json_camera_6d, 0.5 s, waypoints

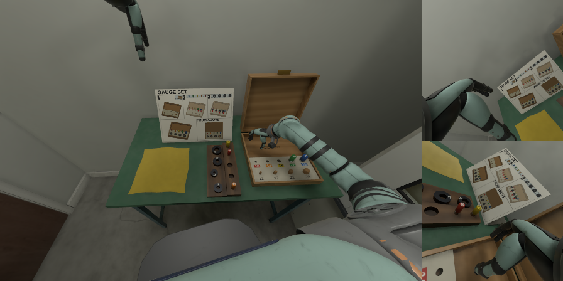R 226 12 708, 0 65 76, -60 -61 52, 57, tips 12 5 104, 17 74 105, 3 74 105. L -162 -218 334, 0 65 76, 24 74 -63, 81, tips 13 10 103, 18 -89 104, 3 -90 105. Base. Head -14 49. Camera 658, 0 -65 -76
{"right": {"position": [0.226, 0.012, 0.708], "rotation": [-0.801, 0.456, -0.388, -0.599, -0.607, 0.522], "gripper": 0.057, "thumb": [0.012, 0.005, 0.104], "index": [0.017, 0.074, 0.105], "middle": [0.003, 0.074, 0.105]}, "left": {"position": [-0.162, -0.218, 0.334], "rotation": [0.970, -0.183, 0.163, 0.245, 0.739, -0.628], "gripper": 0.081, "thumb": [0.013, 0.010, 0.103], "index": [0.018, -0.089, 0.104], "middle": [0.003, -0.090, 0.105]}, "base": [0.000, 0.000, 0.000], "head": [-0.248, 0.851]}

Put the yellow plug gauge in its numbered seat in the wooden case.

{"right": {"position": [0.092, -0.012, 0.739], "rotation": [-0.800, 0.456, -0.389, -0.599, -0.610, 0.518], "gripper": 0.057, "thumb": [0.012, 0.005, 0.104], "index": [0.017, 0.074, 0.105], "middle": [0.003, 0.074, 0.105]}, "left": {"position": [-0.162, -0.218, 0.334], "rotation": [0.970, -0.184, 0.161, 0.245, 0.739, -0.628], "gripper": 0.081, "thumb": [0.013, 0.010, 0.103], "index": [0.018, -0.089, 0.104], "middle": [0.003, -0.090, 0.105]}, "base": [0.000, 0.000, 0.000], "head": [-0.248, 0.850]}
